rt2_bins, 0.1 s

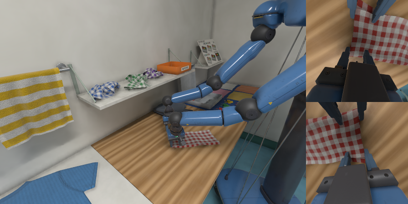R 612 -106 806, -9 29 -95, 99 13 -5, 44. L 599 0 805, -2 -29 -96, -99 -12 5, 44. Base. Camera 676 706 1408, 5 -91 -41, -100 -3 -6

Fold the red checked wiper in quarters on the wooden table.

0 128 128 127 128 128 128 135 128 128 127 128 128 128 136 128 128 128
